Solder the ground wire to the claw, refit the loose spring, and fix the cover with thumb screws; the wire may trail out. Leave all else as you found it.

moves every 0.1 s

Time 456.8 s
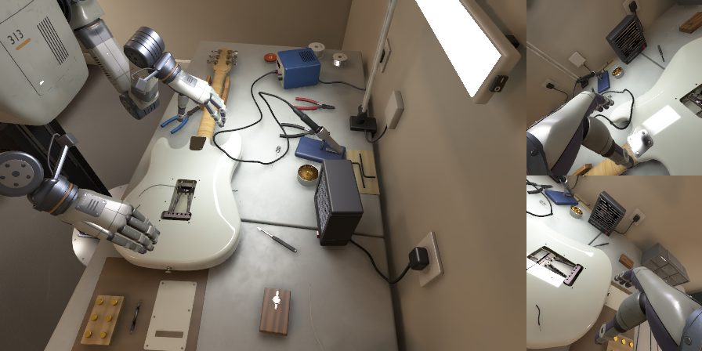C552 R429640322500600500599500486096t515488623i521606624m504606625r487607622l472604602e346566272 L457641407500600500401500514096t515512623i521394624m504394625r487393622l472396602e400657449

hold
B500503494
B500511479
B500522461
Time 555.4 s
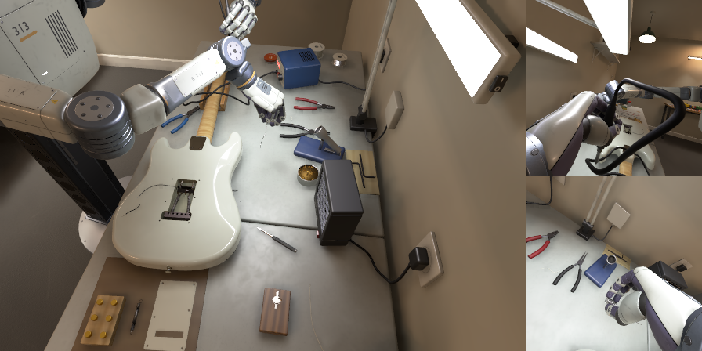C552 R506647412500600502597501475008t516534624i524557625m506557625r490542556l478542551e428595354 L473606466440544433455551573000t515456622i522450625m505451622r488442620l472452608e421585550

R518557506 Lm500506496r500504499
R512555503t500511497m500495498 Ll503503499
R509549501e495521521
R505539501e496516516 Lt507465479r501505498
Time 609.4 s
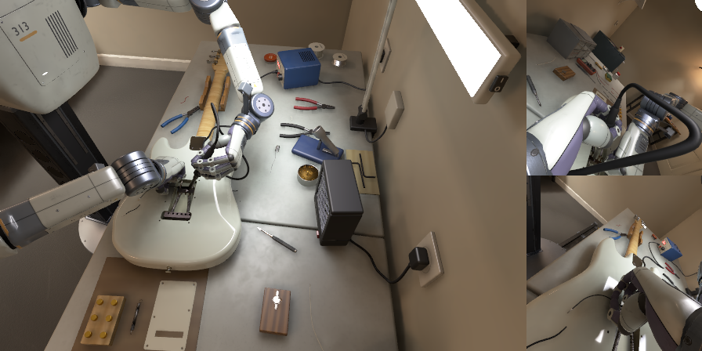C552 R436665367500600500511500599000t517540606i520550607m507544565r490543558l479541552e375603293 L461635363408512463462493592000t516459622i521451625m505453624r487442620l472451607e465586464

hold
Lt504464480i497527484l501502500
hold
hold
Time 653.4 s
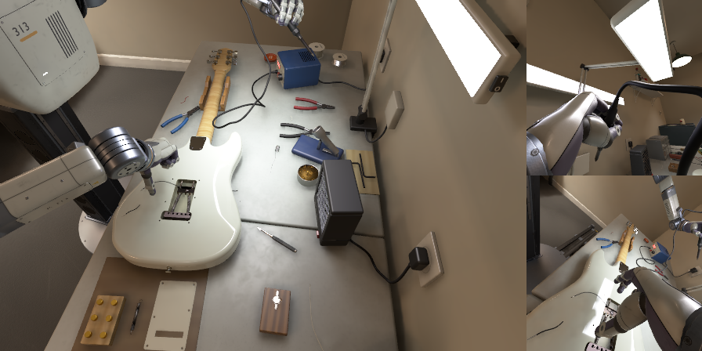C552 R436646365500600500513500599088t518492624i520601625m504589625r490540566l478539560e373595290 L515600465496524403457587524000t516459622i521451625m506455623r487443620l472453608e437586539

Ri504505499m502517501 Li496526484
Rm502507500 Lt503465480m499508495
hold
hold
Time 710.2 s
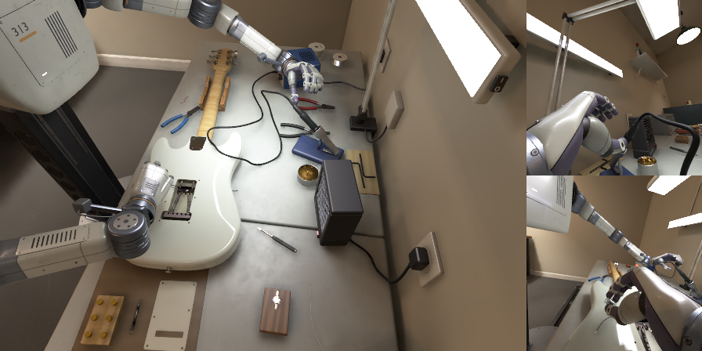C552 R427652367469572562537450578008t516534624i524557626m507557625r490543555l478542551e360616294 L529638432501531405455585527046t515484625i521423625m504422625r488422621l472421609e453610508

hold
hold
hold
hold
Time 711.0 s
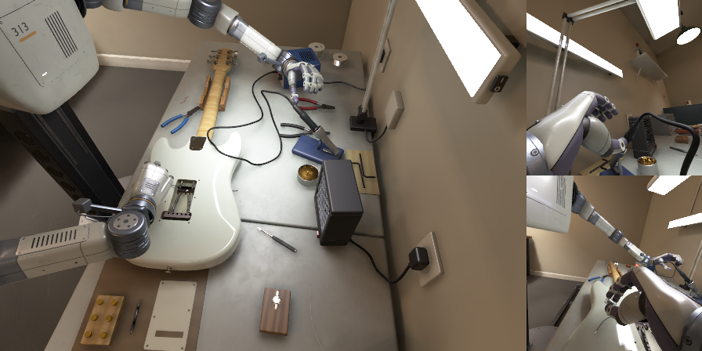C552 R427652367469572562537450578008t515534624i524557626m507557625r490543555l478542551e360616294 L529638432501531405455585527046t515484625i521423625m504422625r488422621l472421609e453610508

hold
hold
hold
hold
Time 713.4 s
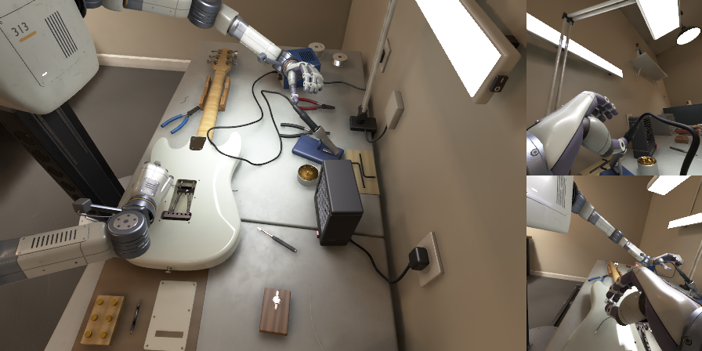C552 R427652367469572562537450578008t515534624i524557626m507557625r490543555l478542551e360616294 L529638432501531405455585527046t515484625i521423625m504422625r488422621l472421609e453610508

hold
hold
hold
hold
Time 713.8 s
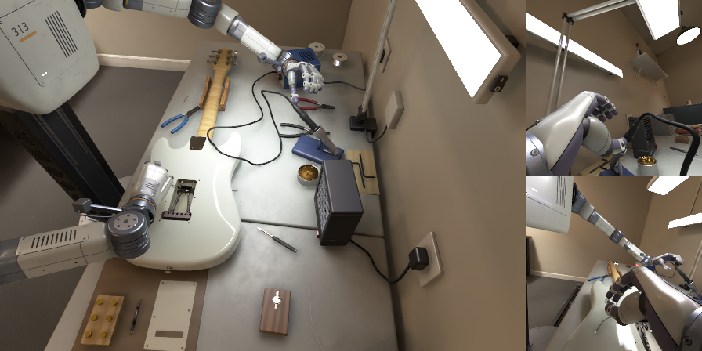C552 R427652367469572562537450578008t515534624i524557626m507557625r490543555l478542551e360616294 L529638432501531405455585527046t515484625i521423625m504422625r488422621l472421609e453610508

hold
hold
hold
hold
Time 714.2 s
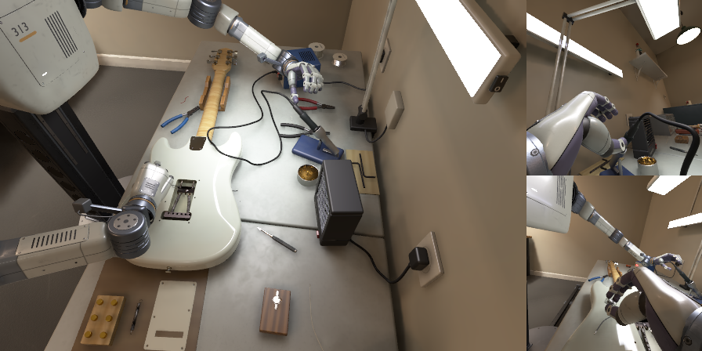C552 R427652367469572562537450578008t515534624i524557626m507557625r490543555l478542551e360616294 L529638432501531405455585527046t515484625i521423625m504422625r488422621l472421609e453610508

hold
hold
hold
hold
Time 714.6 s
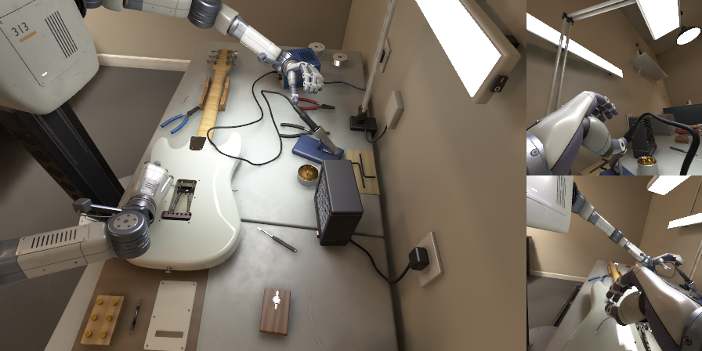C552 R427652367469572562537450578008t515534624i524557626m507557625r490543555l478542551e360616294 L529638432501531405455585527046t515484625i521423625m504422625r488422621l472421609e453610508

hold
hold
hold
hold
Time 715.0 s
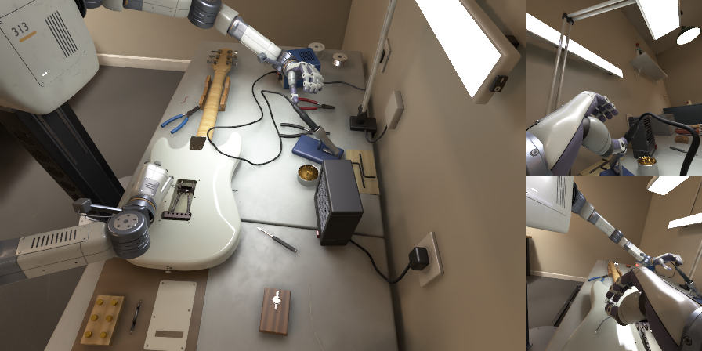C552 R427652367469572562537450578008t515534624i524557626m507557625r490543555l478542551e360616294 L529638432501531405455585527046t515484625i521423625m504422625r488422621l472421609e453610508

hold
hold
hold
Rt502512496i499494498m499494497
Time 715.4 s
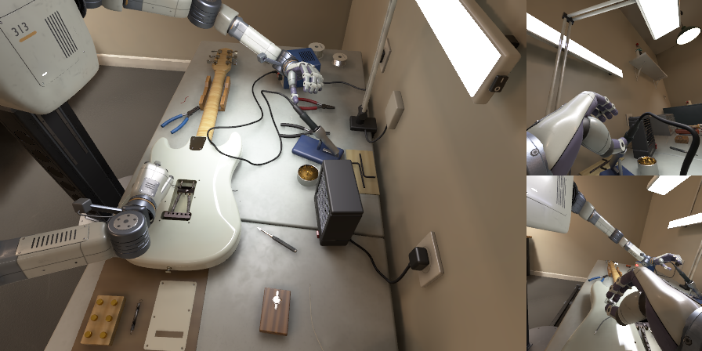C552 R427652367469572562537450578008t515534624i524557626m507557625r490543555l478542551e360616294 L529638432501531405455585527046t515484625i521423625m504422625r488422621l472421609e453610508

hold
hold
hold
hold
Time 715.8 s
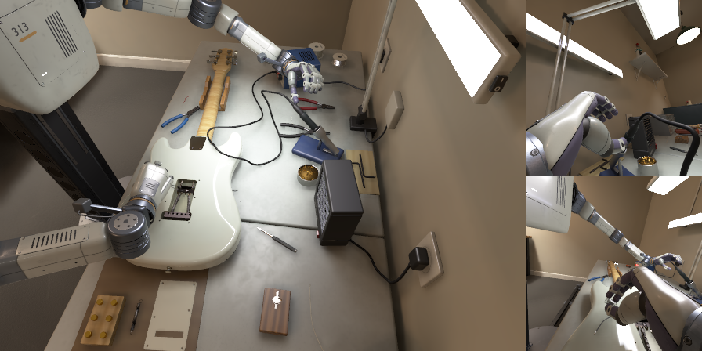C552 R427652367469572562537450578008t516534624i524557626m506557625r490543555l478542551e360616294 L529638432501531405455585527046t515484625i521423625m504422625r488422621l472421609e453610508

hold
hold
hold
hold
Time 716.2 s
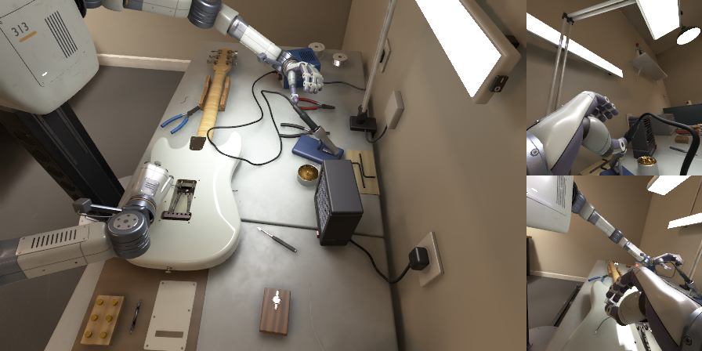C552 R427652367469572562537450578008t516534624i524557626m506557625r490543555l478542551e360616294 L529638432501531405455585527046t515484625i521423625m504422625r488422621l472421609e453610508

hold
hold
hold
hold
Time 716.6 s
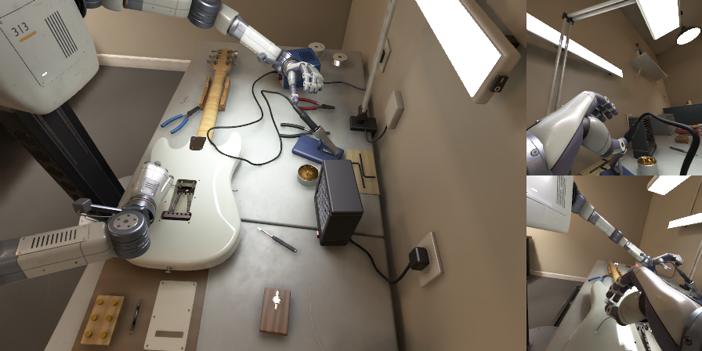C552 R427652367469572562537450578008t516534624i524557626m506557625r490543555l478542551e360616294 L529638432501531405455585527046t515484625i521423625m504422625r488422621l472421609e453610508

hold
hold
hold
hold
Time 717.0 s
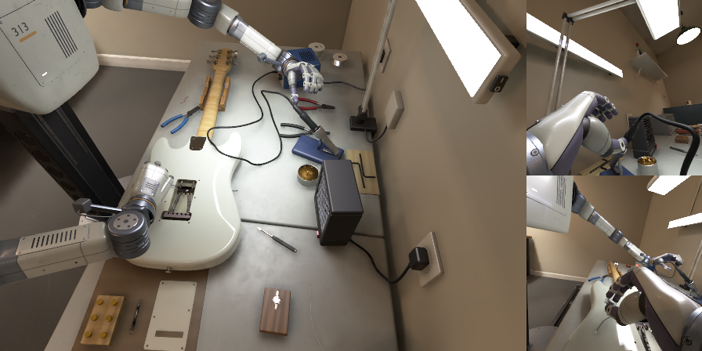C552 R427652367469572562537450578008t516534624i524557626m506557625r490543555l478542551e360616294 L529638432501531405455585527046t515484625i521423625m504422625r488422621l472421609e453610508

hold
hold
hold
hold
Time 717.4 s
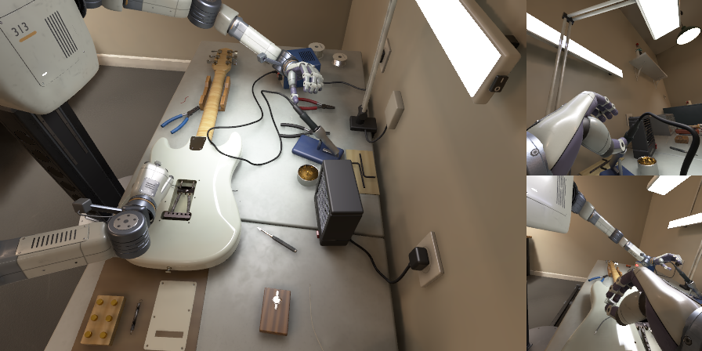C552 R427652367469572562537450578008t516534624i524557626m506557625r490543555l478542551e360616294 L529638432501531405455585527046t515484625i521423625m504422625r488422621l472421609e453610508

hold
hold
hold
hold
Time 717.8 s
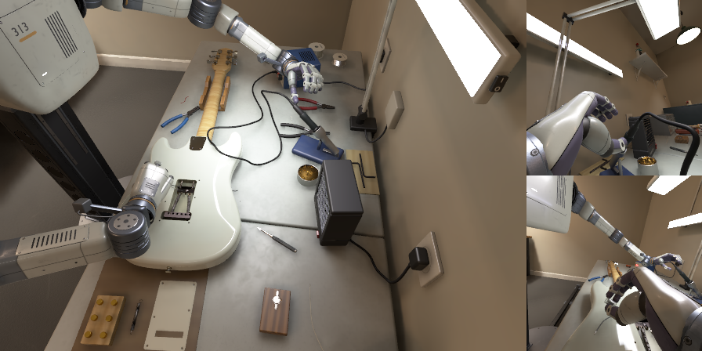C552 R427652367469572562537450578008t516534624i524557626m506557625r490543555l478542551e360616294 L529638432501531405455585527046t515484625i521423625m504422625r488422621l472421609e453610508

hold
hold
Rt500512496m500495498
hold
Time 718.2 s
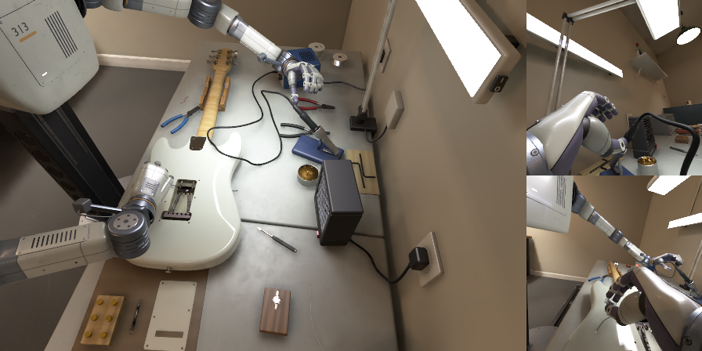C552 R427652367469572562537450578008t516534624i524557626m506557625r490543555l478542551e360616294 L529638432501531405455585527046t515484625i521423625m504422625r488422621l472421609e453610508

hold
hold
hold
hold
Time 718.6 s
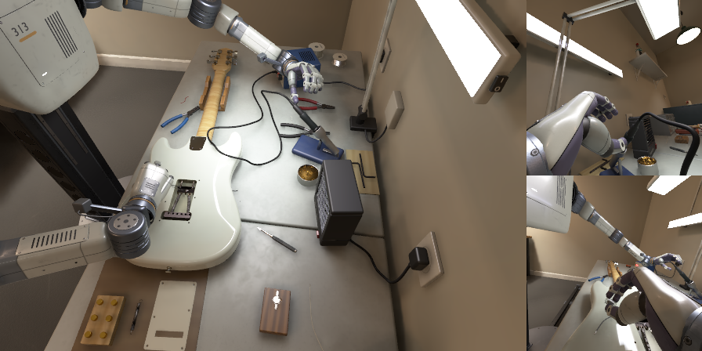C552 R427652367469572562537450578008t515534624i524557626m506557625r490543555l478542551e360616294 L529638432501531405455585527046t515484625i521423625m504422625r488422621l472421609e453610508

hold
hold
hold
hold
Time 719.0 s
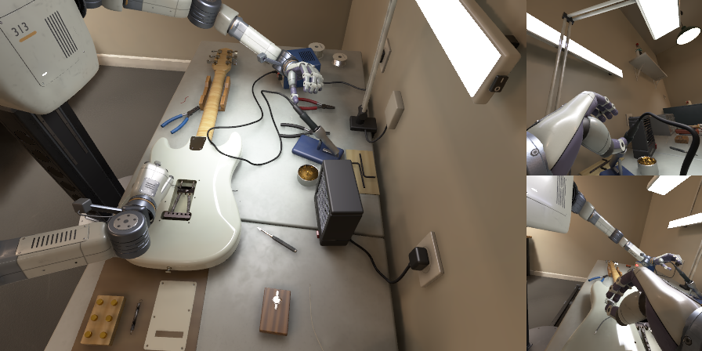C552 R427652367469572562537450578008t515534624i524557626m506557625r490543555l478542551e360616294 L529638432501531405455585527046t515484625i521423625m504422625r488422621l472421609e453610508

hold
hold
hold
hold
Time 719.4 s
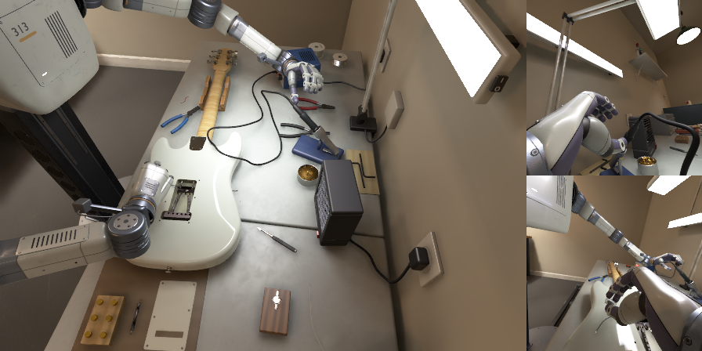C552 R427652367469572562537450578008t515534624i524557626m506557625r490543555l478542551e360616294 L529638432501531405455585527046t515484625i521423625m504422625r488422621l472421609e453610508

hold
hold
hold
R501499501
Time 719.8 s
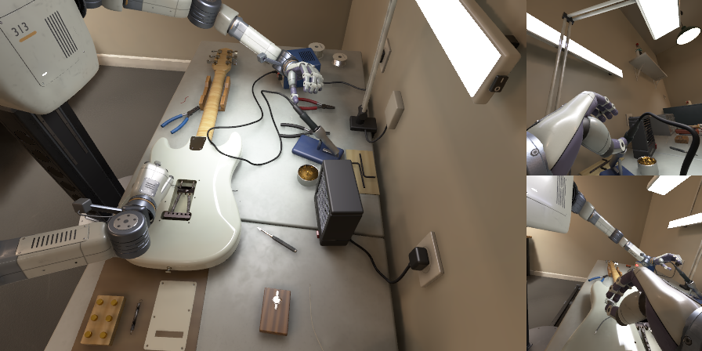C552 R427652367469572562537450578008t515534624i524557626m506557625r490543555l478542551e360616294 L529638432501531405455585527046t515484625i521423625m504422625r488422621l472421609e453610508

R502499501t502511496m499494497
hold
R502500502
R501500502
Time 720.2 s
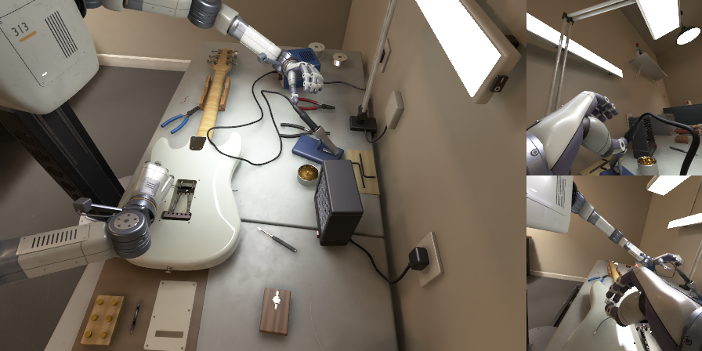C552 R427652367469572562537450578008t516534624i524557626m506557625r490543555l478542551e361616294 L529638432501531405455585527046t515484625i521423625m504422625r488422621l472421609e453610508

hold
hold
hold
hold
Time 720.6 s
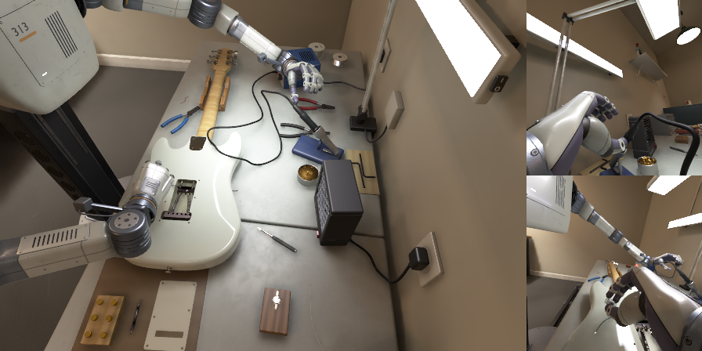C552 R427652367469572562537450578008t516534624i524557626m506557625r490543555l478542551e361617294 L529638432501531405455585527046t515484625i521423625m504422625r488422621l472421609e453610508

hold
hold
hold
R501500501
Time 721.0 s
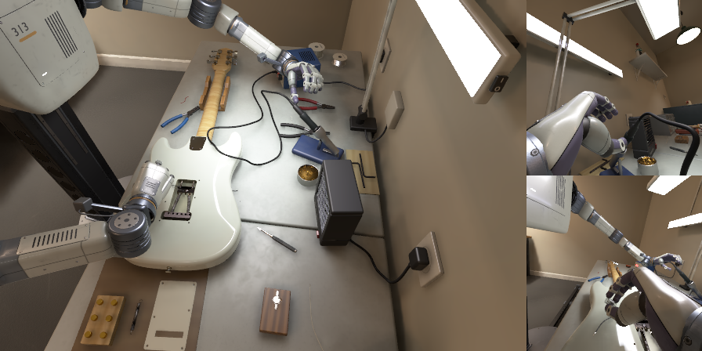C552 R427652367469572562537450578008t516534624i524557626m506557625r490543555l478542551e361617294 L529638432501531405455585527046t515484625i521423625m504422625r488422621l472421609e453610508

hold
hold
R501500502t500512497m500495498
hold
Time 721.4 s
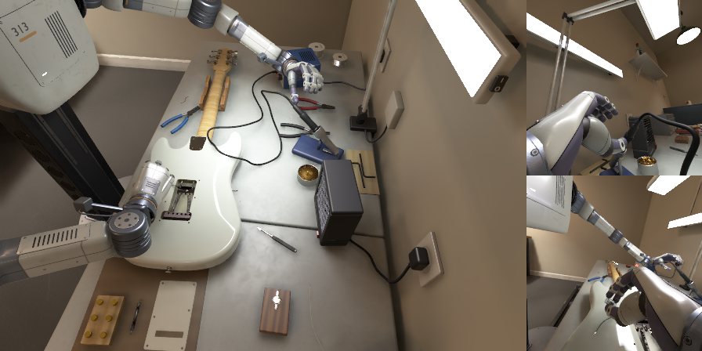C552 R427652367469572562537450578008t516533624i524557626m506557625r490543555l478542551e361617294 L529638432501531405455585527046t515484625i521423625m504422625r488422621l472421609e453610508

R501500502
R501500502
hold
R501500502
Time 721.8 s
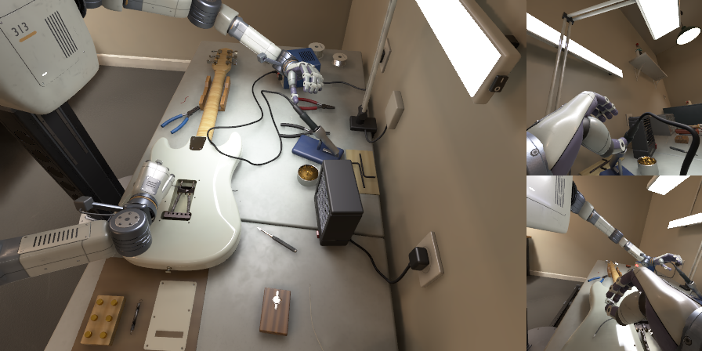C552 R427652368469572562537450578008t515534624i524557626m506557625r490543555l478542551e361617294 L529638432501531405455585527046t515484625i521423625m504422625r488422621l472421609e453610508

R500500502
hold
R500500502
hold
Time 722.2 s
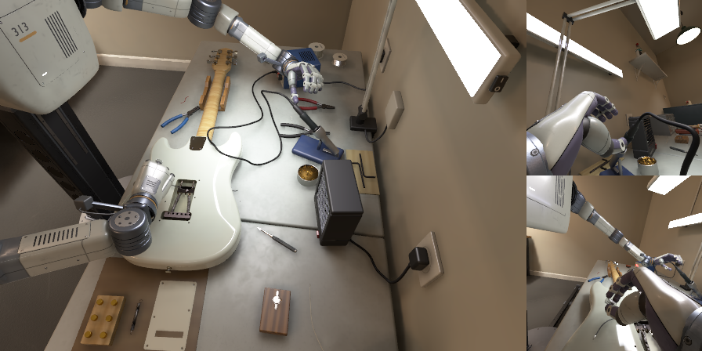C552 R427652368469572562537450578008t515534624i524557626m506557625r490543555l478542551e361617294 L529638432501531405455585527046t515484625i521423625m504422625r488422621l472421609e453610508

hold
R500499500
R498497499
R495492497
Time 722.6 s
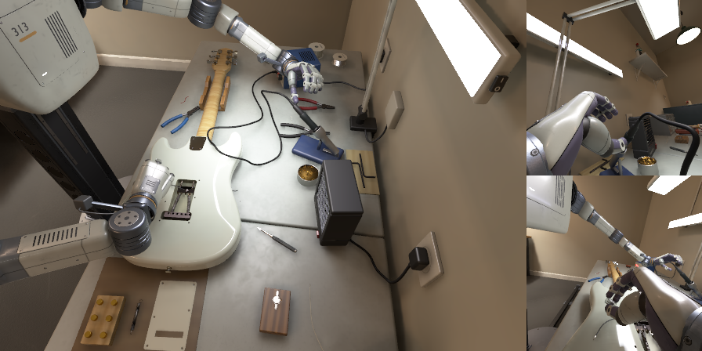C552 R427652368469572562537450578008t515534624i524557626m506557625r490543555l478542551e360616294 L529638432501531405455585527046t515484625i521423625m504422625r488422621l472421609e453610508

R492487496
R491482493
R491480490
R491479486
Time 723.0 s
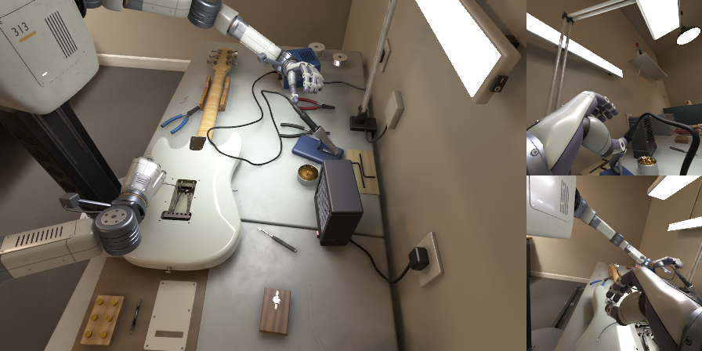C552 R424646365469573561537450578008t515534624i524557626m506557625r490543555l478542551e357613291 L529638432501531405455585527046t515484625i521423625m504422625r488422621l472421609e453610508

R493481485
R496488490
R499495496
hold
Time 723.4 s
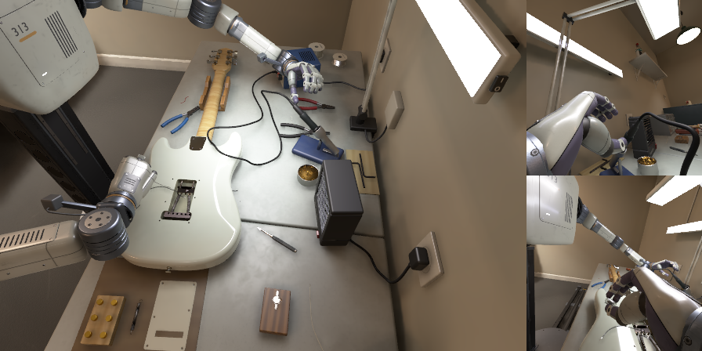C552 R421641361469573562537450578008t515534624i524557626m506557625r490543555l478542551e353610290 L529638432501531405455585527046t515484625i521423625m504422625r488422621l472421609e453610508

hold
hold
hold
hold
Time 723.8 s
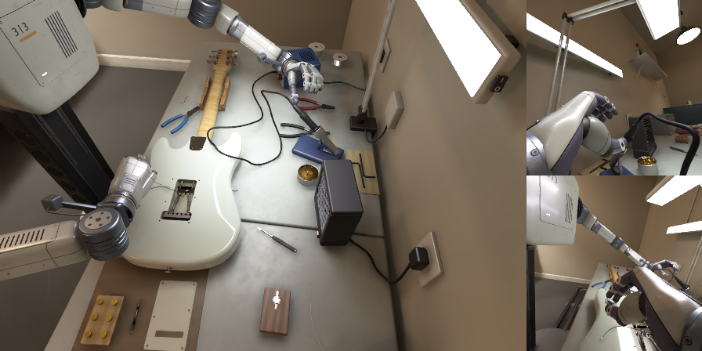C552 R421641361469572562537450578008t515534624i524557626m506557625r490543555l478542551e353610290 L529638432501531405455585527046t515484625i521423625m504422625r488422621l472421609e453610508

hold
hold
hold
hold
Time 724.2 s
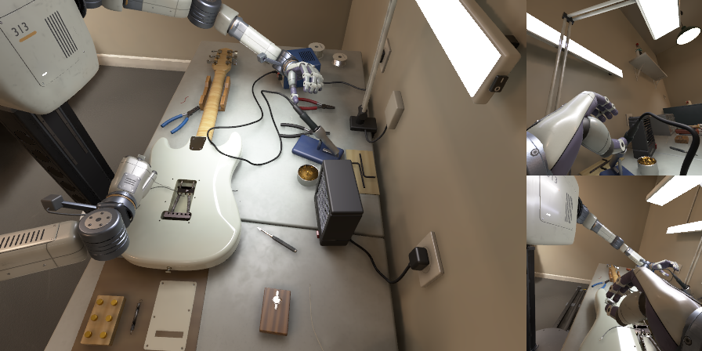C552 R421641361469572562537450578008t515534624i524557626m506557625r490543555l478542551e354610290 L529638432501531405455585527046t515484625i521423625m504422625r488422621l472421609e453610508

hold
hold
hold
hold
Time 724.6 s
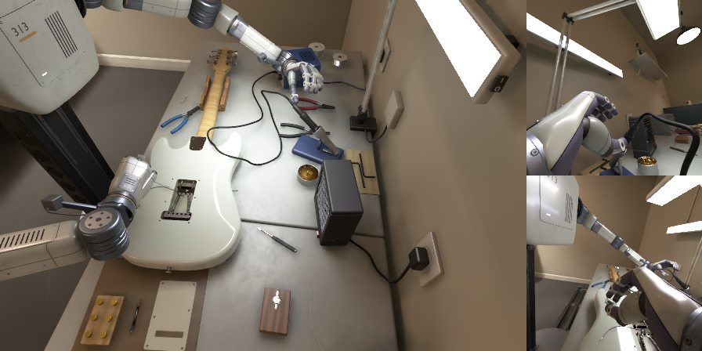C552 R421641361469572562537450578008t515534624i524557626m506557625r490543555l478542551e354610290 L529638432501531405455585527046t515484625i521423625m504422625r488422621l472421609e453610508

hold
R499498491
R498497481
R498495471
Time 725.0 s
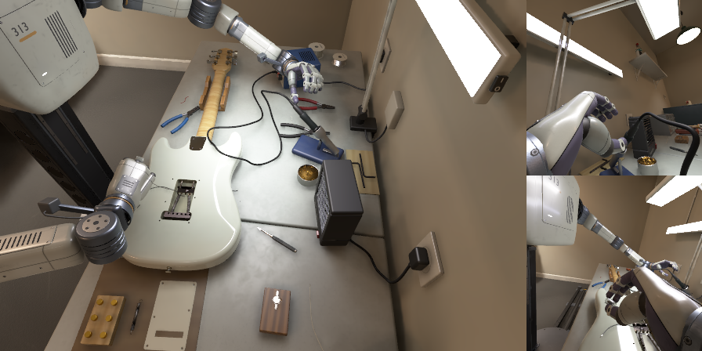C552 R421640358469572562537450578008t515534624i524557626m506557625r490543555l478542551e352609289 L529638432501531405456585527046t515484625i521423625m504422625r488422621l472421609e453610508

R497495467e492488495
R497495469t502511496
R498496474
R499498485
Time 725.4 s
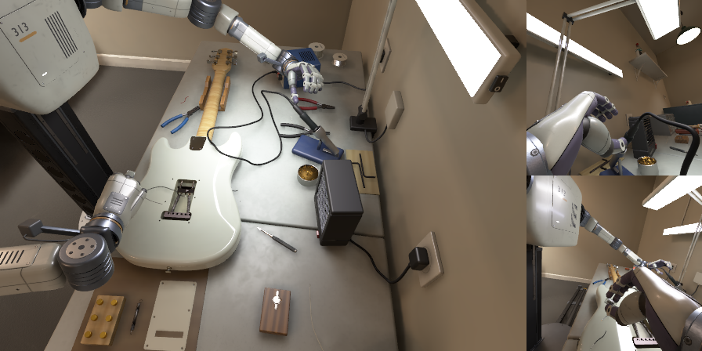C552 R419638347469572562538450578008t516534624i524557626m506557625r490543555l478542551e349605288 L529638432501531405456585527046t515484625i521423625m504422625r488422621l472421609e453610509

R500499494
hold
hold
hold
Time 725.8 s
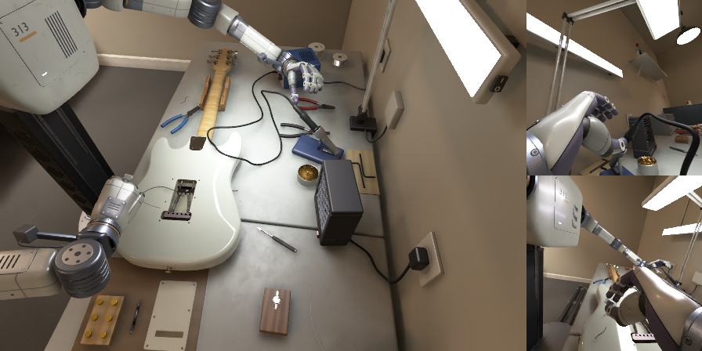C552 R419638345469572562537450578008t516534624i524557626m506557625r490543555l478542551e349605288 L529638432501531405455585527046t515484625i521423625m504422625r488422621l472421609e453610509

Lt500503500i499496501m500505498r500501500
Lt500512501i498486501m500520488r500512496l501505500
Lt500521500i496478500m501528472r501533476l505526492
Lt500524498i495478497m502525459r502535457l507540470
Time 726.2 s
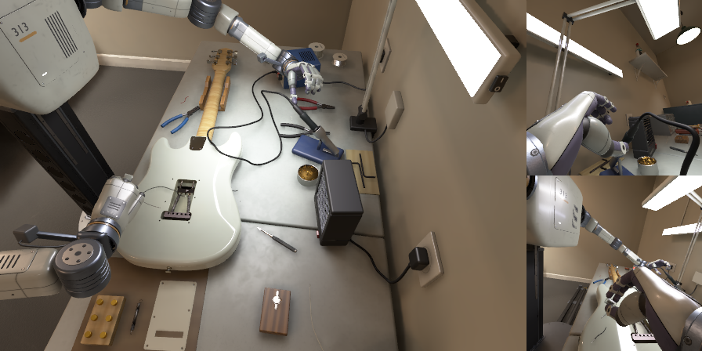C552 R419638345469572562537450578008t516534624i524557626m506557625r490543555l478542551e349605288 L529638432501531405455585527055t515495626i519408627m504443611r490440614l474431608e453610509

Lm502513468r500521457l505531456
Li498495498r501505474l502512464
Lt500503499m500502493r501500491l500500481
Lm500500495
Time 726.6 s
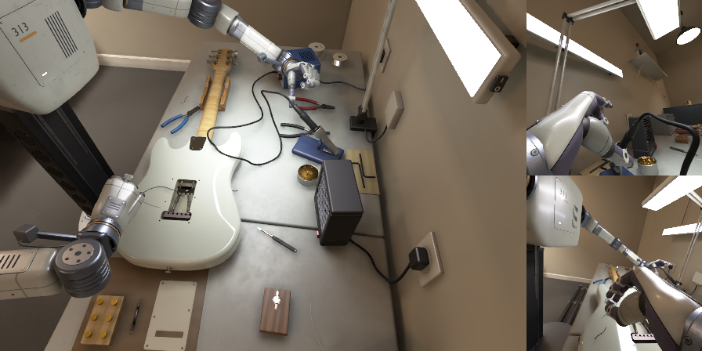C552 R419638345469572562537450578008t516534624i524557626m506557625r490543555l478542551e349605288 L529638432501531405455585527069t515512623i515397625m506457578r490460571l479462563e453610509

Lr500500498l500499497
Lr500500498
Lr500500498
Lr500500498
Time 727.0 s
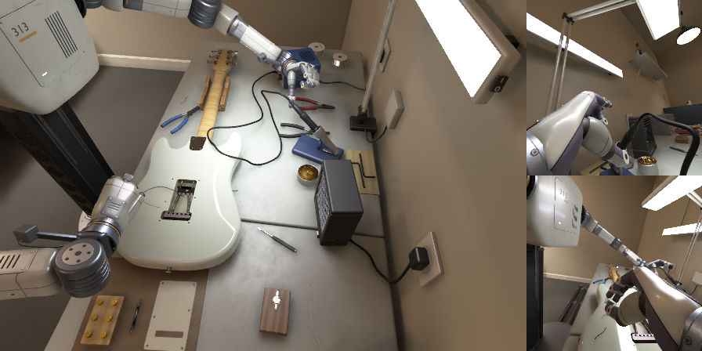C552 R419638345469572562537450578008t516534624i524557626m506557625r490543555l478542551e349605288 L529638432501531405455585527071t515512623i515397624m506456575r490460569l478461560e453610509

Lr500500498
hold
Lr500499499
L500496503t500484502i500511501
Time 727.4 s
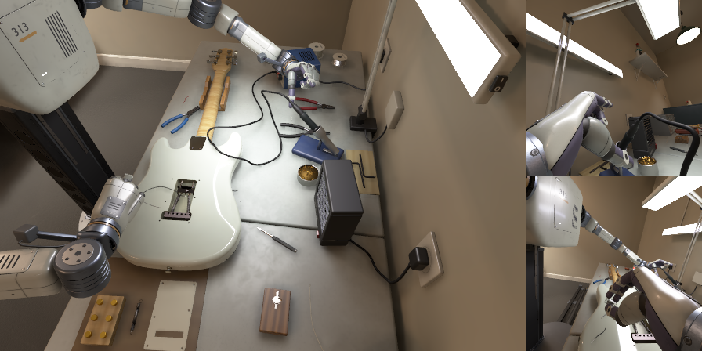C552 R419638345469572562537450578008t516534624i524557626m506557625r490543555l478542551e349605288 L529638432501531405455585527071t515512623i515397624m506456575r490460567l478461560e453610509

L497485504502501500500t500483502i500512501
L493469506505504499500t500486501i500512500
Rt500511497m500494497 L487453506507507499500t500490500i500510500
L481447503510509498500t500489500i500511500e495456530
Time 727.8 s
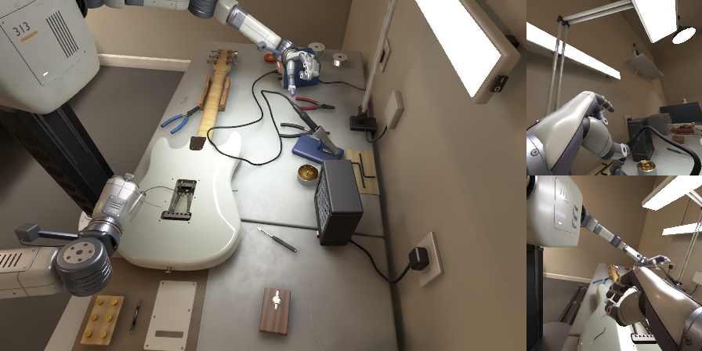C552 R419638345469572561537450578008t516534624i524557626m506557625r490543555l478542551e349605288 L527629434498536407457584533045t515494625i515412625m506456575r490460566l478461560e452603516

L475447495512511498500t500488500i500512500e495454526
L469456485514513497500t500490500i500511500e495457519
L463467473516514497500t500491500i500512500e499464510
L459479464517515497500t500491500i500512500e503468501
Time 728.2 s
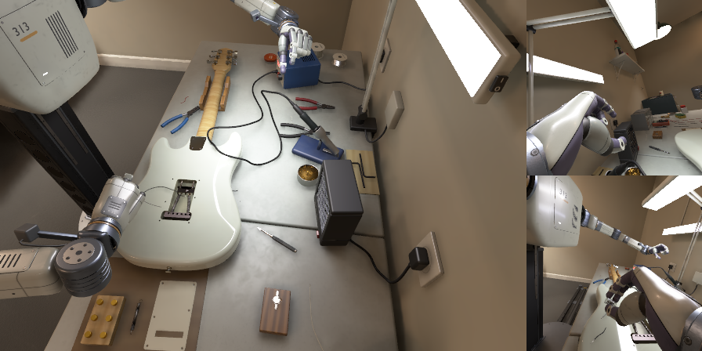C552 R419638345469572561538450578009t515533624i524557626m507557625r490543555l478542551e349605288 L515613430486552416467578553024t515481625i515427626m506456575r490460566l478461560e450587524

L457486458517515497500t500490500i500506500e507470494
L457491456517515497500t500495500i500505500
L457496456516515496500t500499499
L457501457516515496500t501495498i501508498m500500499r500500499l500500499
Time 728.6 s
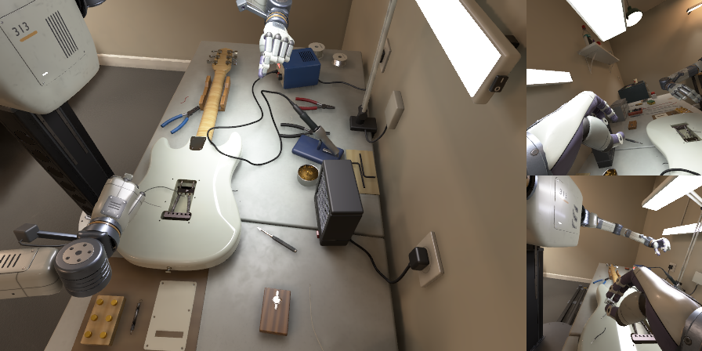C552 R419638345469572561537450578009t515533624i524557626m507557625r490543555l478542551e349605288 L499609415474569433482565574012t515473625i515435626m506456574r490460566l478461560e453576520

L457506458516514497500t500498500i500501500m500501500l501500500
L457511459515514497500m500501500
L456516459515513497500m500500501
L456519460514513497500
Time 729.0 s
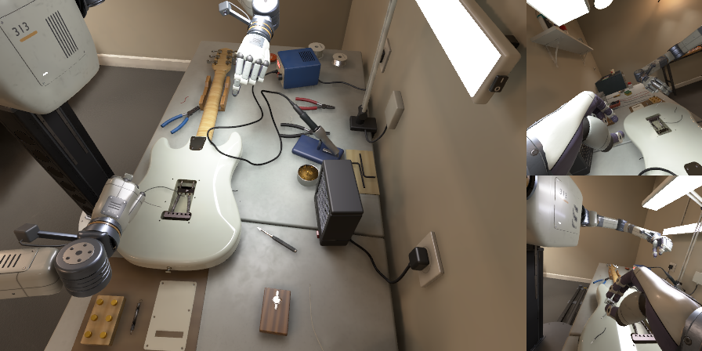C552 R419638345469572561537450578009t515533624i524557626m507557625r490543555l478542551e349605288 L482614401467582453500550587009t515471625i515436626m506457574r490460566l479461560e458568510

L457521460514512498500
L458521461514512498500
L457521461514512497500m500500499
L458521461513512497500
